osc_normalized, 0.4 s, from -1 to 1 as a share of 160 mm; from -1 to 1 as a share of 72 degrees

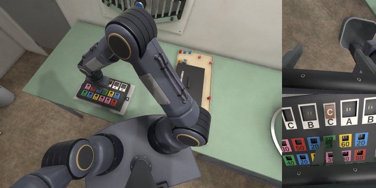R 399 110 85, 0 -1 -100, -55 -83 1, 13. L 171 462 356, 0 0 -100, 10 -99 0, 110. Base. Head -15 66. Camera 29 -12 744, 39 -11 -91, -26 -97 0

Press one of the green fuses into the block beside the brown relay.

[0.001, -0.005, -0.018, 0.000, 0.000, 0.000, 1.00, 0.001, -0.002, 0.001, 0.000, 0.000, 0.000, -1.00, 0.000, 0.000, 0.000, 0.000, 0.000]
